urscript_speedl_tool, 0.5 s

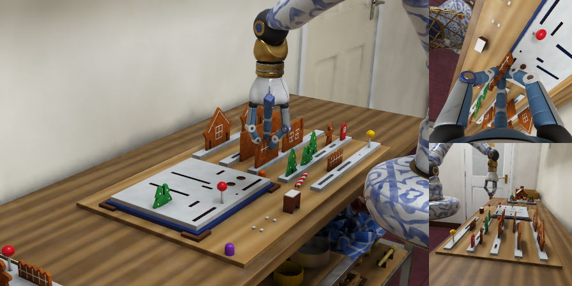R 122 459 1270, 0 100 -4, -82 3 57, 4, tips 0 -11 146, 7 6 145, -8 6 144. Camera 1397, 0 34 94, 100 -1 0

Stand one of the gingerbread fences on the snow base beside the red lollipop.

speedl(in_tool([0.206, 0.069, -0.019, 0.03, 0.03, 0.00]), a=5)
rq_move(255)
set_thumb([0.000, 0.000, 0.000])
set_index([0.002, 0.000, -0.001])
set_middle([-0.002, 0.000, 0.001])
